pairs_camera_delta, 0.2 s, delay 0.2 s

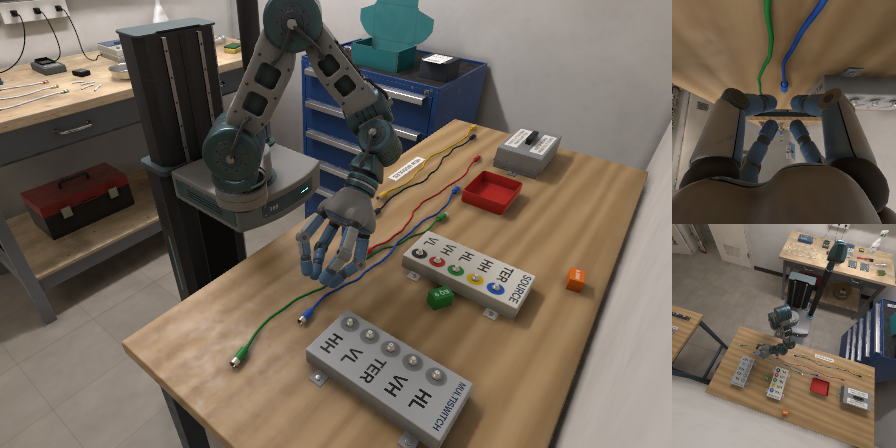R -26 87 754, -41 90 -12, 35 4 -94, 32, tips 0 -26 158, 25 0 158, 0 25 157, -25 0 157. Base. Camera 583, 2 -81 -58

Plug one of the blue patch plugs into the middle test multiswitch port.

position x=-2 y=+5 z=+0 rotation rx=-1.9 ry=-0.8 rz=+1.0 grip=+1 index index_x=+0 index_y=+0 index_z=+0 middle middle_x=+0 middle_y=+0 middle_z=+0 ring ring_x=+0 ring_y=+0 ring_z=+0 | base forward=+0 left=+0 turn_left=+0.0
